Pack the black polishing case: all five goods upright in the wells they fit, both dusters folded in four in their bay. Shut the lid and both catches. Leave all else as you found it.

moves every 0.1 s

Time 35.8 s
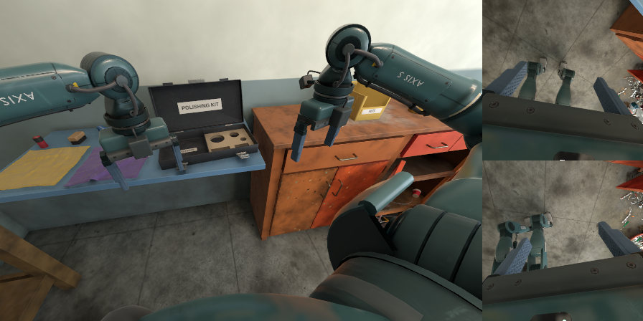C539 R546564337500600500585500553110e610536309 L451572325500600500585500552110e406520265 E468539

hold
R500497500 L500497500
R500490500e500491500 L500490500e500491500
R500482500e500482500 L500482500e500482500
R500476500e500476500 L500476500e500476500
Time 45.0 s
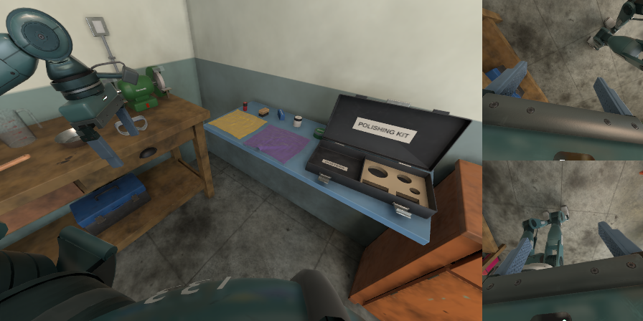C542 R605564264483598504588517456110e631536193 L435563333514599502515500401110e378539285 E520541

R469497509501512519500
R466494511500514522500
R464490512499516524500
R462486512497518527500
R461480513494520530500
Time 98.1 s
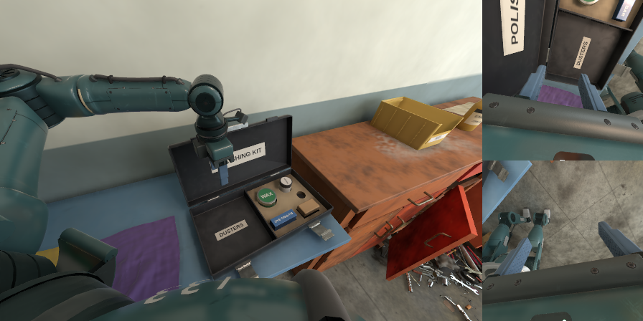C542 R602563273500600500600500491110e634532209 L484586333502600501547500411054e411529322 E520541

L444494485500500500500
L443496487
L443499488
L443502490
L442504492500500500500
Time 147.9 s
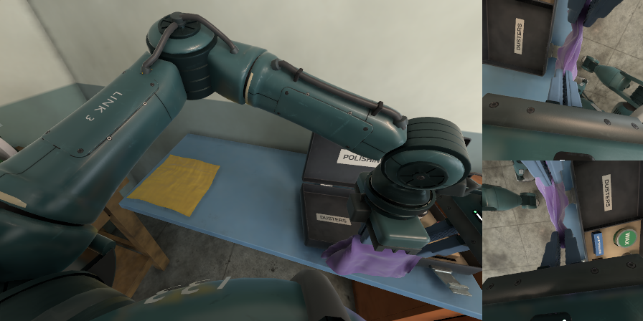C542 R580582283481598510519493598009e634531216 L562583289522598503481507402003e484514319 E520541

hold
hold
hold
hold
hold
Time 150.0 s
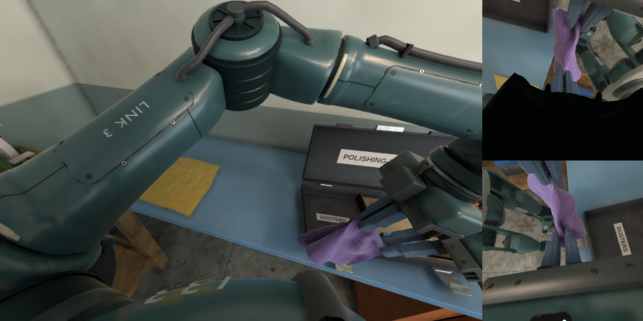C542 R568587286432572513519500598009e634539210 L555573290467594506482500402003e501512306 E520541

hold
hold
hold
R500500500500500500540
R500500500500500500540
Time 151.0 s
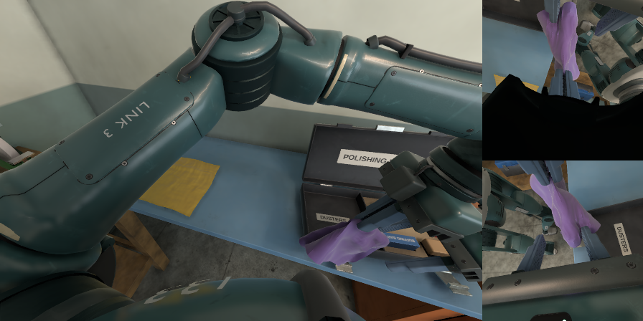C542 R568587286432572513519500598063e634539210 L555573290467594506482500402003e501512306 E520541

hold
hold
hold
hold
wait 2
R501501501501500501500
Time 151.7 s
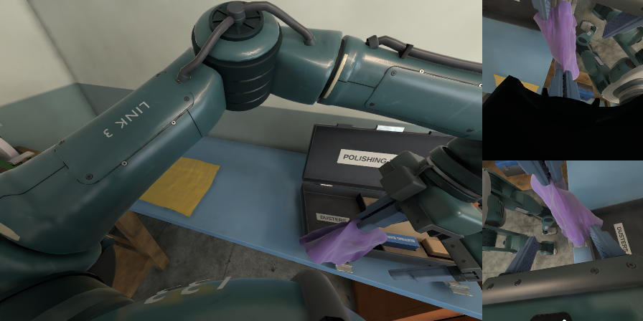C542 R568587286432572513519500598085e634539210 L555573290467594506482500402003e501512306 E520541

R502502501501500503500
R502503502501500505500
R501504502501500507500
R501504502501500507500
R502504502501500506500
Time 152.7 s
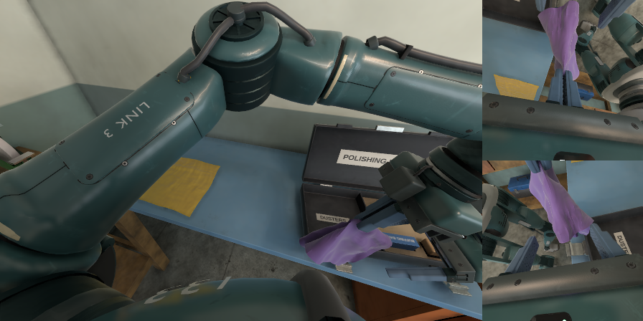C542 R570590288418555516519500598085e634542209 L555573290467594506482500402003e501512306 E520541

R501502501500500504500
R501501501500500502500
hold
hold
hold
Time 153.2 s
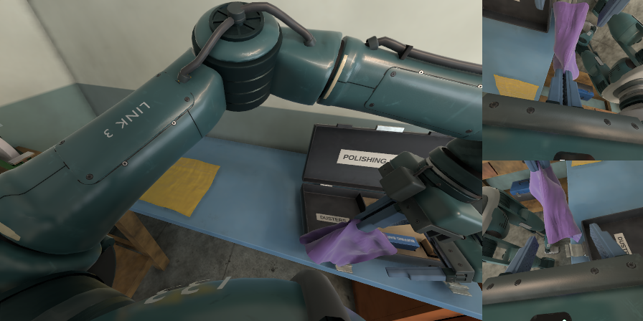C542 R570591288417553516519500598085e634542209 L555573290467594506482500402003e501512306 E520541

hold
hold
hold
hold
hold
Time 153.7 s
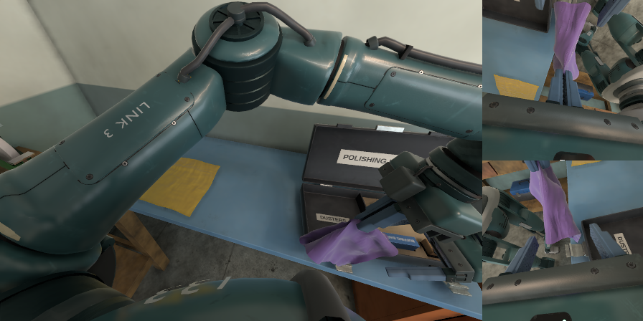C542 R570591288417553516519500598085e634542209 L555573290467594506482500402003e501512306 E520541

hold
hold
hold
hold
hold
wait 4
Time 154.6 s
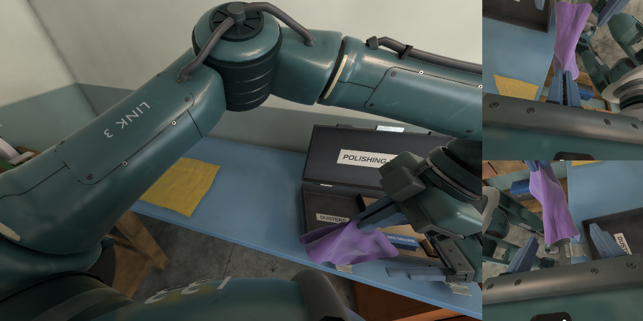C542 R570591288417553516519500598085e634542209 L555573290467594506482500402003e501512306 E520541

R496497506500500501460 L496496507
R491493513501500502460 L491491514
R487490521501500503460 L486486521
R484488525501500504460 L482483525
R481488526501500505500 L481482527
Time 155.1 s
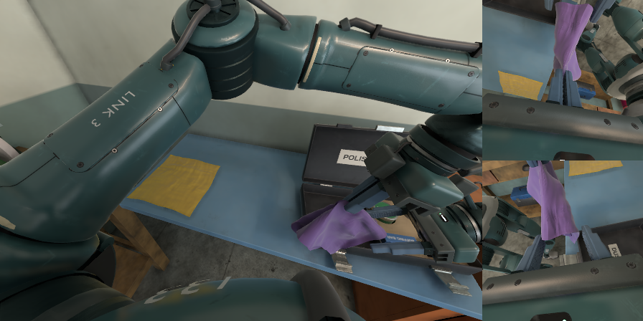C542 R565587296415550516518500598056e634542218 L550568298468594506482500402003e494509310 E520541

R480488527501500506500 L480482527e477489510
R478490526501500506500 L479483526e476489509
R476491525501500506500e495510526 L478484526e475486507
R475492523501500506500e494517524 L476486525e475483504
R474494522501501506500e493521523 L475487524e474486504
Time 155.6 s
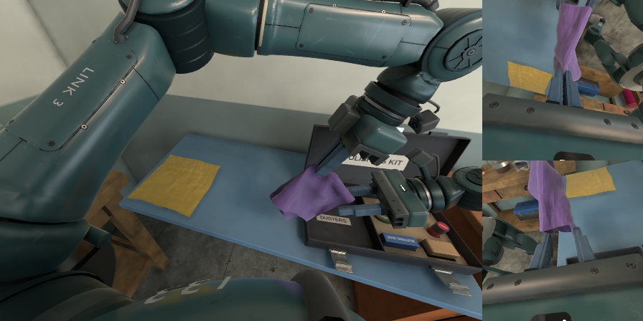C542 R553582309410540516518500598034e632547232 L538559312468594506482500402003e481502315 E520541

R472496520501501506500e491523523 L474488523e473492507
R471498519501500506500e489525522 L473489523e473494507
R470499518502500506500e487527521 L472490522e472488502
R469500516502500506500e485527520 L471491521e472487500
R469501515501501506500 L470492520e471492502
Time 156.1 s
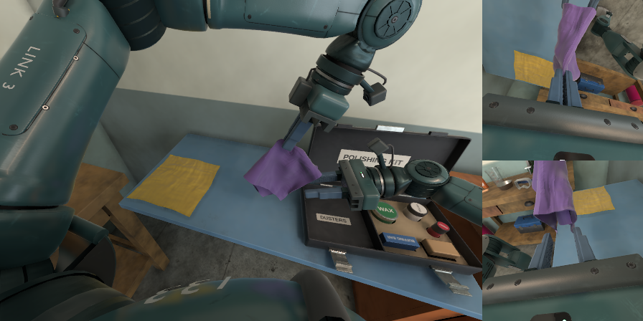C542 R538580319406529517518500598034e626560244 L524554324468594506482500402003e466497317 E520541

R468503515501501506500 L469493520e470497504
R468503514501500506500 L468494519e470499504
R470502512501500506500e481523517 L469494518e471500503
R477501510501500505500e484522512 L475495514e477501502
R484502507 L483497510e484501500
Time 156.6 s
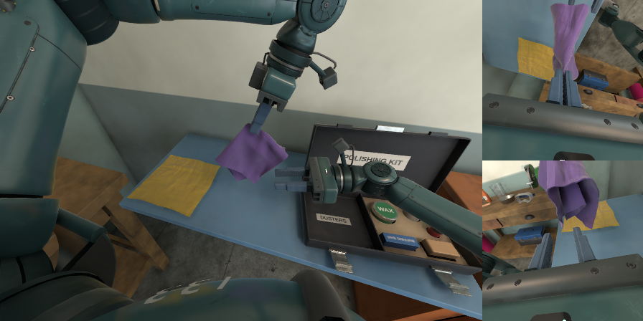C542 R522581326403519518518500598034e617570254 L508550334468594506482500402003e451496319 E520541

R492501504501500501500 L492498505
hold
L500500500
hold
hold
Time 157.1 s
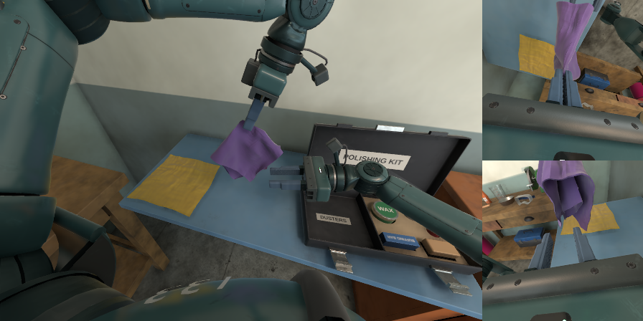C542 R520581328403518518518500598034e615571256 L505550335467594506482500402003e449496319 E520541

hold
hold
hold
hold
hold
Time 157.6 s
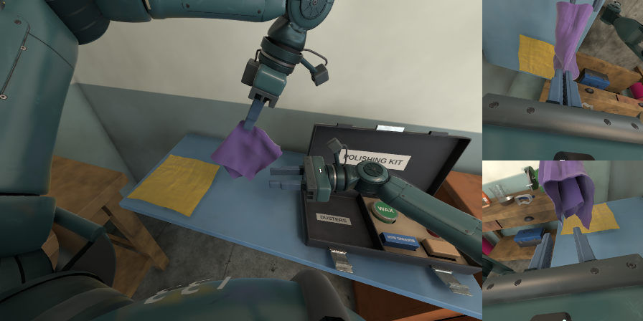C542 R520581327403518518518500598034e615571256 L505550335467594506482500402003e449496319 E520541

hold
hold
hold
hold
hold
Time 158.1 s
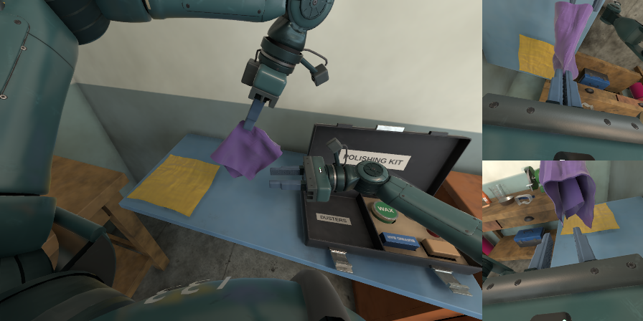C542 R520581327403518518518500598034e615571256 L505550335467594506482500402003e449496319 E520541

hold
hold
hold
hold
hold
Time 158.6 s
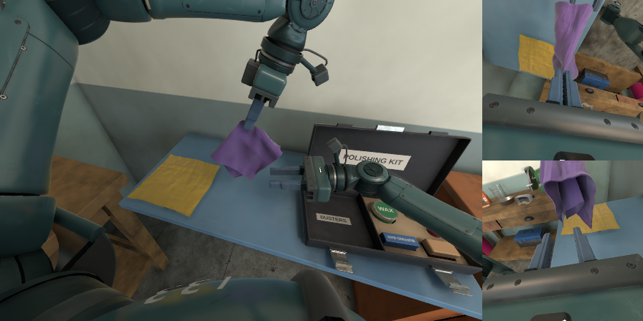C542 R520581327403518518518500598034e615571256 L505550335467594506482500402003e449496319 E520541

hold
hold
hold
hold
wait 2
R502498506 Le500496502
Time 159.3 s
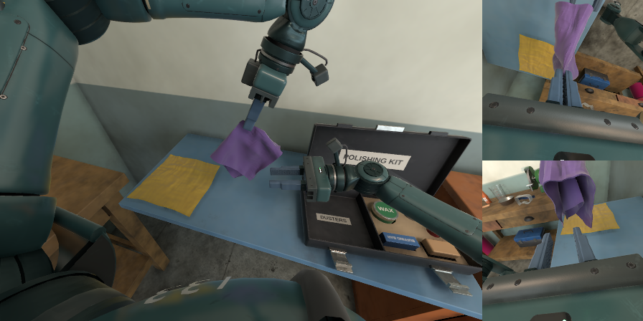C542 R520582328403518518518500598034e615571256 L505550335467594506482500402003e449496319 E520541

R504497513
R505496519
R504498520
R497497518
R489499513
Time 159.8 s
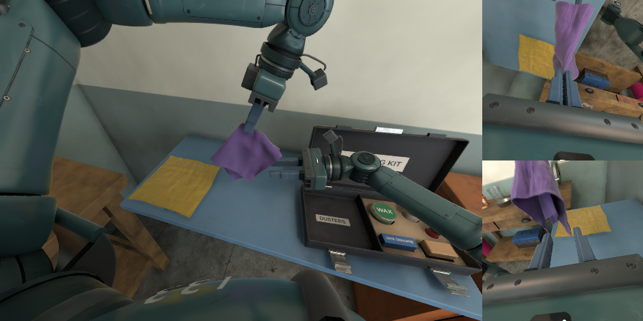C542 R521582337403518518518500598034e611572261 L505552335467594506482500402003e449497319 E520541

R483501508
R482503505
R483503503e493500507
R486502502e495499506
R492501501e497499503
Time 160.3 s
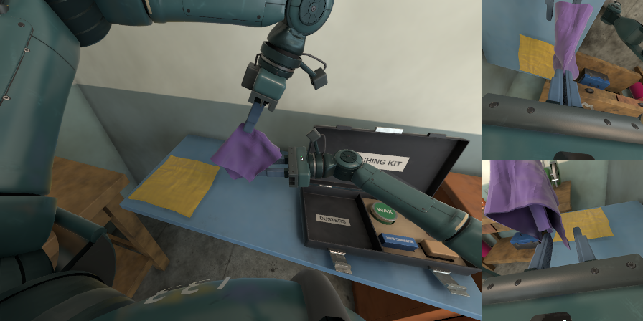C542 R513582339403518518518500598034e606572266 L505551335467594506482500402003e449497319 E520541

hold
hold
R500500500
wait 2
R500500500500500500466
hold
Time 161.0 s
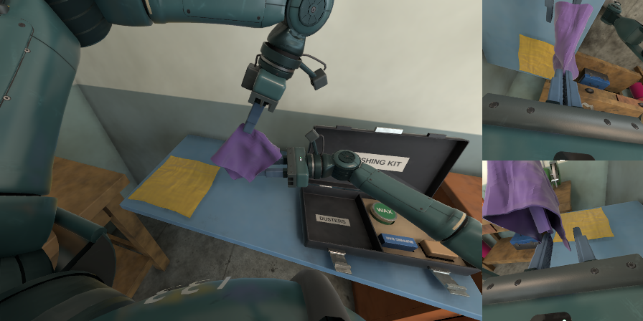C542 R512583339403518518518500598032e606572266 L505552335467594506482500402003e449497319 E520541

hold
hold
hold
hold
hold
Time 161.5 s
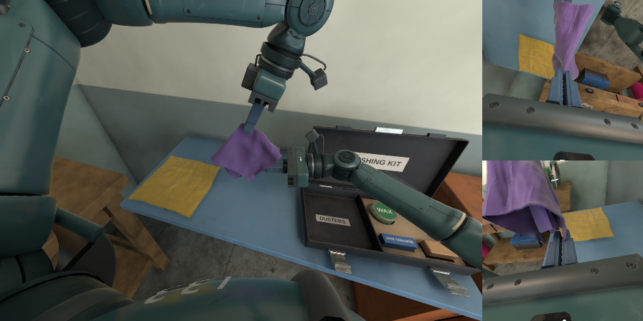C542 R512583339403518518518500598002e606572266 L505552335467594506482500402003e449497319 E520541

hold
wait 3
R502496500499501498500 L496503501499500494500
R505490499499501496500 L492507501498500488500
R507484499499500493500 L487510502497500485500
R508481499498500490500 L487511502497500483500
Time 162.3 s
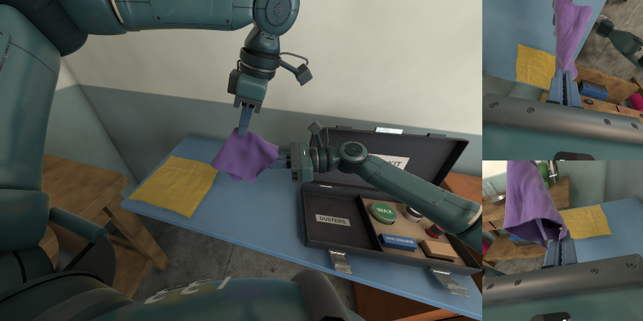C542 R515578339405525518519500598002e608567267 L502555336484599503481500402003e439500320 E520541

R510478499498500489500 L487511502496500482500
R509477498498500489500e509462504 L487510502496500483500
R507476498498500489500 L487510502497500483500e458519493
R505475499498500489500 L489510502497500482500e460520491
R501474498498500489500 L490511501496500482500
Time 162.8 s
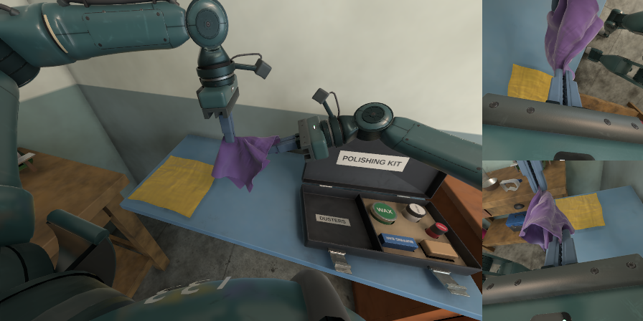C542 R518565338412545517519500598002e612547269 L495560337517599497482500402003e416510318 E520541

R498475498498500490500 L491512501496500483500
R495475498498500490500 L493512501497500483500
R494476499498500491500 L494512501497500483500
R493477498498500491500 L495513501497500482500
R494479498499500492500e489472505 L496513501496500482500
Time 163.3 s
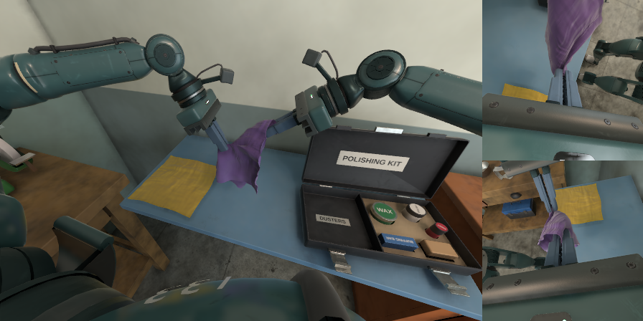C542 R515553337422560515519500598002e608531272 L492567338547588491481500402003e399524312 E520541

R495483499499500494500e491477503 L497511501497500485500
R497488500499500496500 L498509501498500488500
L499506500
R501497500 L499503500499500498500
hold
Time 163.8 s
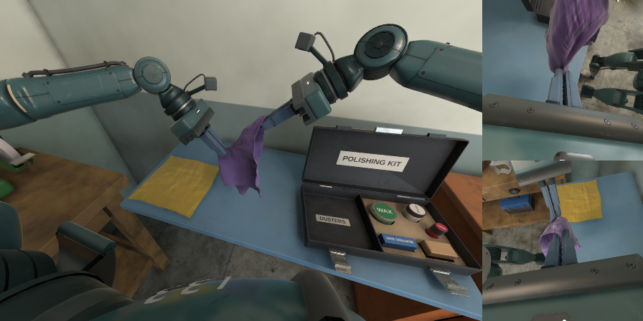C542 R514549336425564514519500598002e605524274 L491570338560579489481500402003e393531307 E520541

hold
L499501500500500501540
L499501500500500501540
L500500500500500501536
R500500500
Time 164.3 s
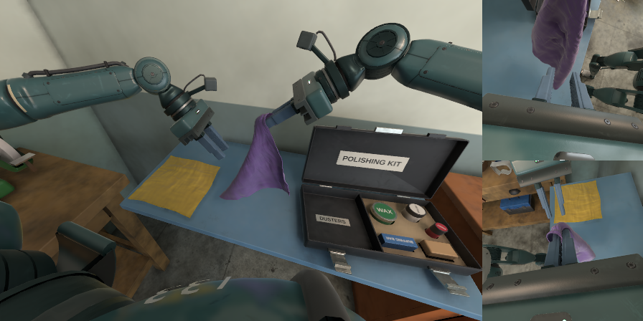C542 R514549336425564515519500598002e605525273 L491570338559580489481500402031e393531307 E520541

hold
hold
hold
hold
hold
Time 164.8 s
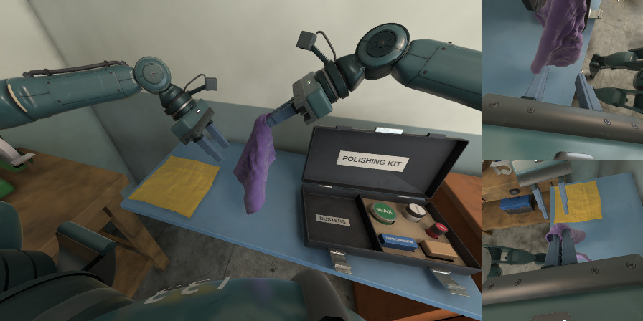C542 R514549336425564514519500598002e605525273 L491570338559580489481500402044e393531308 E520541

R500495500 L494499501500500498500
R500489500500500498500 L486498502499500496500
R500483500500500497500 L476500504498500493500
R499481499500500497500 L469502505498500490500
R499480500499500497500 L468509506498500488500
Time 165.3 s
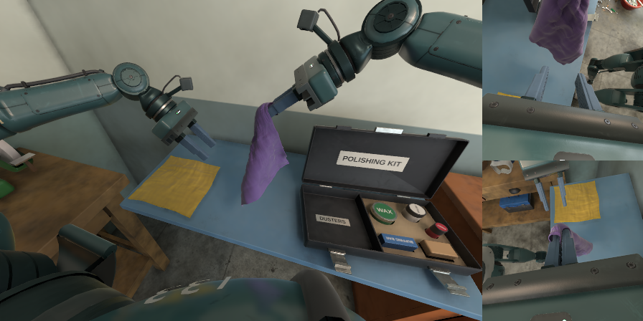C542 R514542336427567514519500598002e603521274 L480570340569572487481500402044e386535300 E520541

R500479500499500496500 L471518506497500486500
R500481500e492484500 L474525505497500486500
R500485500500500498500 L476527505498500486500
R501491500 L481523504498500488500
R500496500500500499500 L486518503498500492500
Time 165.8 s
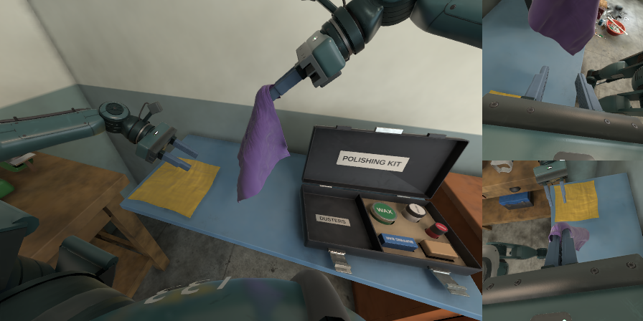C542 R514534336430570514519500598002e600514274 L468583343583553484481500402044e380541290 E520541

L492510501499500496500
hold
hold
hold
hold
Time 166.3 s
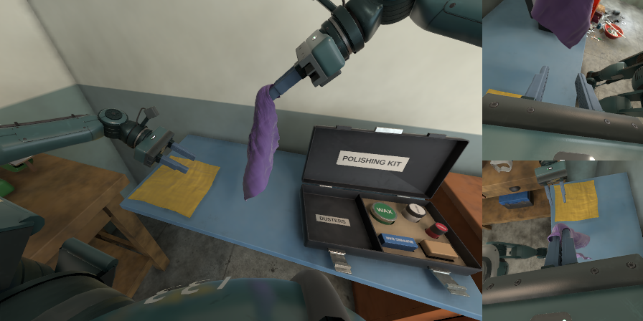C542 R514534336430570514519500598002e600514274 L466584343585551484481500402044e380541289 E520541

hold
hold
hold
hold
hold
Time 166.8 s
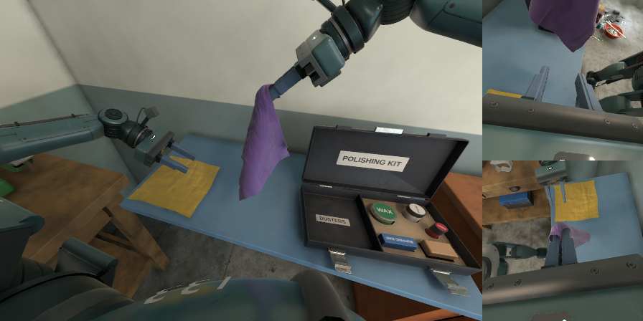C542 R514534336430570514519500598002e600514274 L466584343585551484481500402044e380541289 E520541

hold
hold
hold
hold
hold
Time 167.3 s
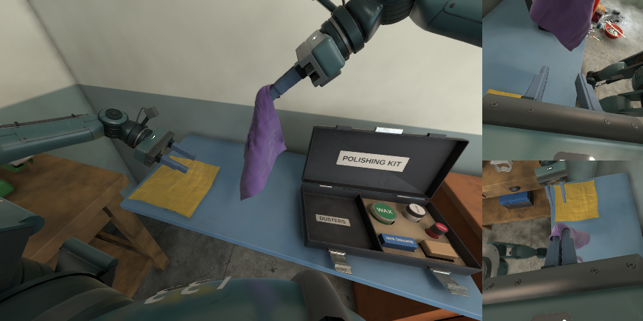C542 R514534336430570514519500598002e600514274 L466584343585551484481500402044e380541290 E520541

hold
hold
hold
hold
hold
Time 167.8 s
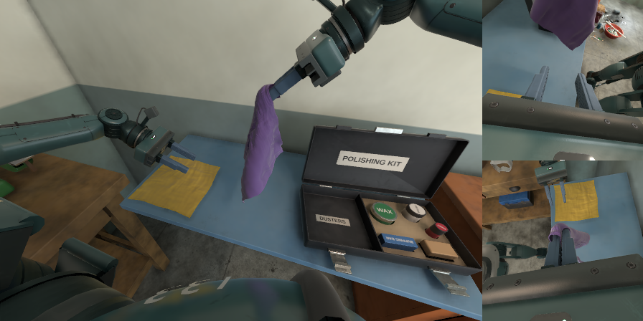C542 R514534336430570514519500598002e600514274 L466584343585551484481500402044e380541290 E520541

hold
hold
hold
hold
hold
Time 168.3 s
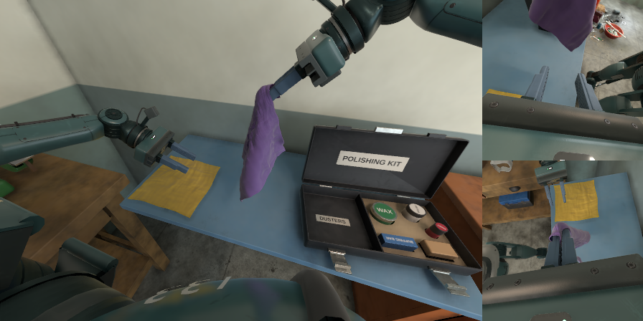C542 R514534336430570514519500598002e600514274 L466584343585551484481500402044e380541290 E520541

hold
hold
hold
hold
hold
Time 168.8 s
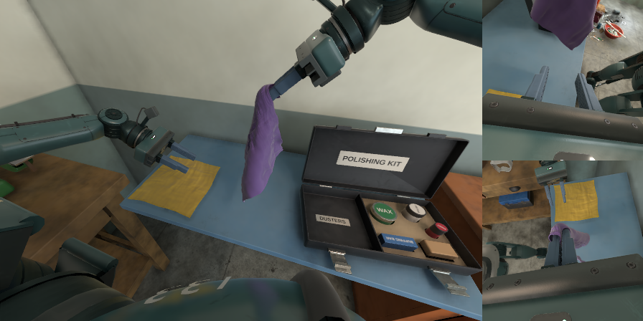C542 R514534336430570514519500598002e600514274 L466584343585551484481500402044e380541290 E520541

hold
hold
hold
hold
R501502499501495496500
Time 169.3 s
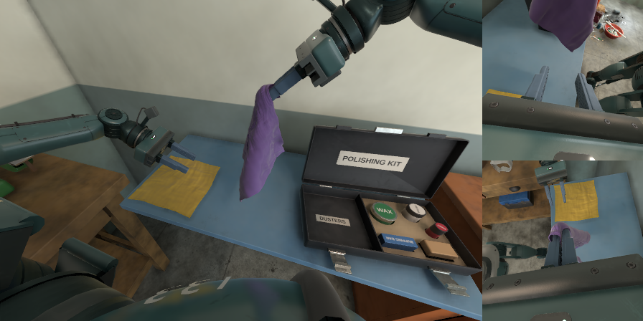C542 R514534336431571513518499598002e600514274 L466584343585551484481500402044e380541290 E520541

R502504497502491491500
R502506497503489488500
R503506497503488486500
R503506496504487485500
R503506496504487486500
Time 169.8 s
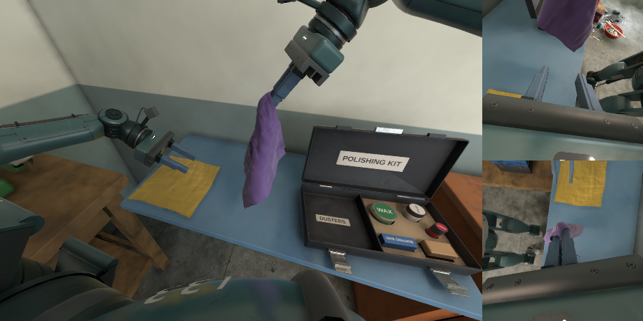C542 R516537334447585504495492600002e593511277 L466584343585551484481500402044e380541289 E520541

R503506497503487486500
R503506497503487486500
R503506497503487486500e482489502
R503505497504487486500
R504505497504487486500 L500500500
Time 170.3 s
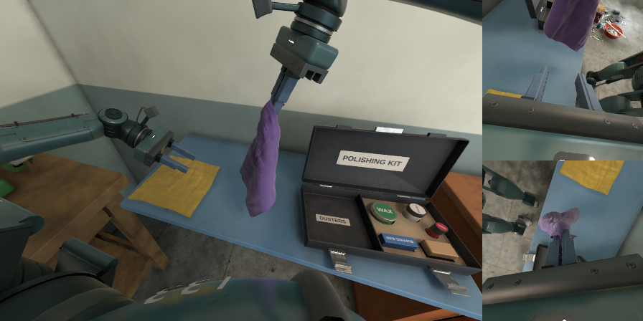C542 R517540333470595500469490595002e583505279 L466584343585551484481500402044e380541290 E520541

R504505497504487486500
R504505498503487486500
R503504498503487486500
R503504498503487486500
R504504498504487486500
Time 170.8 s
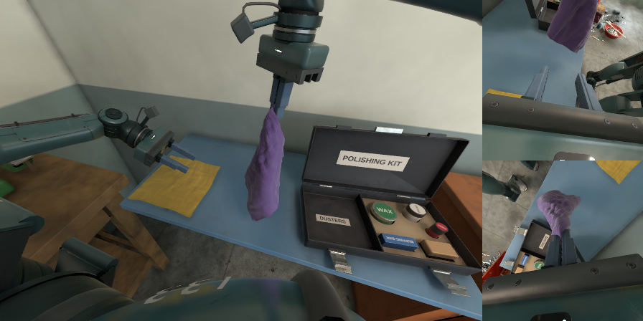C542 R519542332495600502446496584002e576502280 L466584343585551484481500402044e380541290 E520541

R503504499503489488500
R503503499502491490500
R501501500501495494500e494494498
R500500500501498498500
hold
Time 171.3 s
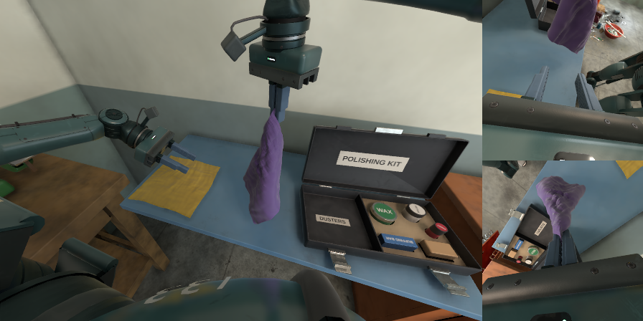C542 R520544331507600505437500577002e572500279 L466584343585551484481500402044e380541290 E520541

hold
hold
R500500500
hold
hold
hold
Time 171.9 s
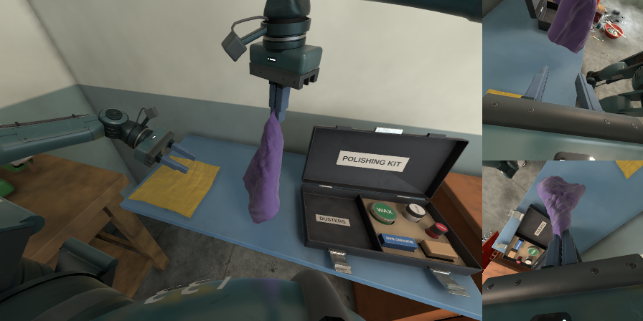C542 R520544331507600505437500577002e572500279 L466584343585551484481500402044e380541290 E520541

hold
hold
hold
hold
hold
hold
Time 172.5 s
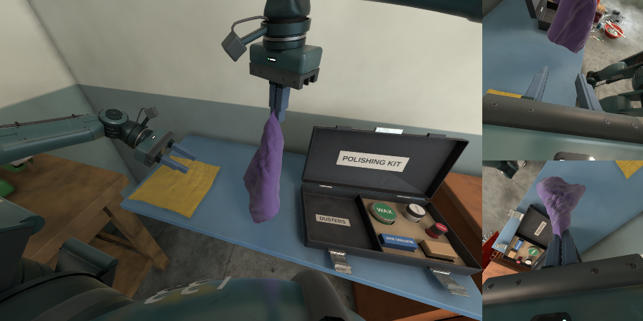C542 R520544331507600505437500578002e572500279 L466584343585551484481500402044e380541290 E520541

hold
hold
hold
R500500500499494500500 L504500501
R500500500499487500500 L509499501
R500500500499483500500 L514498501
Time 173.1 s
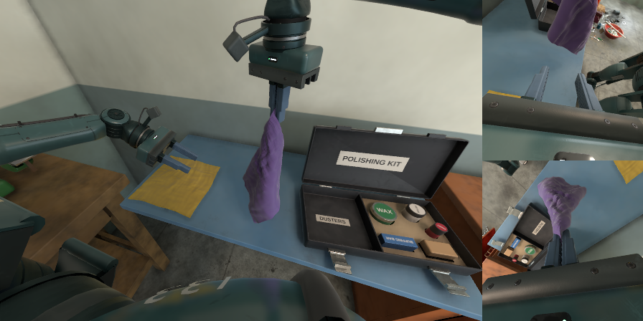C542 R520544331506600505430501572002e572501280 L468584343585551484481500402044e380541291 E520541

R500499500498482500500 L516498502
R500499500498481500500 L518498502
R500500500498481501500 L518498502500500499500
R500500500499481501500e502502500 L517498501
R500500500499481500500e501500499 L517498501e506496510
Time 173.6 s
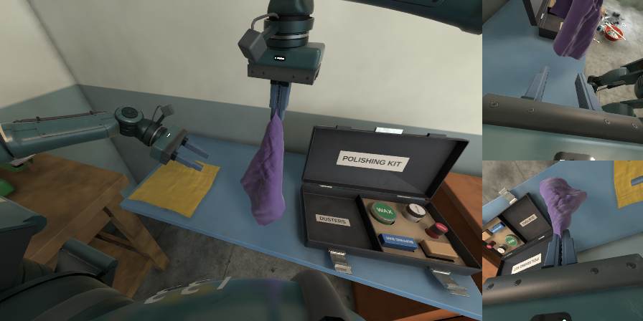C542 R520543331504600504410501544002e573503281 L477583344585550484481500402044e383541296 E520541

R500499499498481500500 L517498502
R499499500498481501500 L517498503
R500500500498482501500 L517499502
R500499500499482500500 L517498502
R500499500499481500500 L517498502
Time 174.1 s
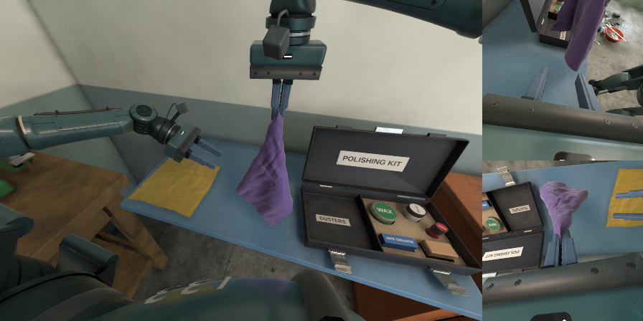C542 R520543331502600502401502511002e574505281 L486582345585550484481500402044e387539302 E520541

R500500500498481500500 L517498502
R500500500498481500500 L517498502
R500500499499482500500e500501500 L516498502
R500499499499484501500 L513498501
R500499500499486501500 L509499501
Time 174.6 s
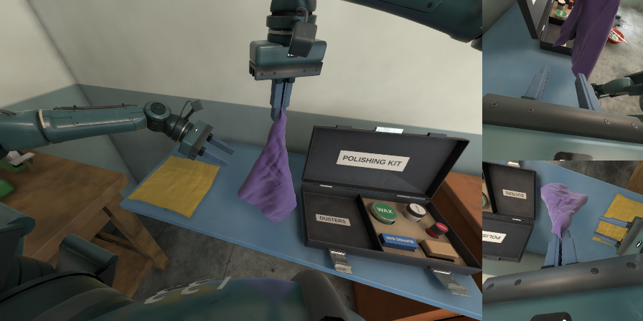C542 R520542331501600500403501477002e574506282 L495581346585550484481500402044e392538307 E520541

R500499500499492500500 L505499500
R500500500 L502500500
hold
R500500500500500500500
hold
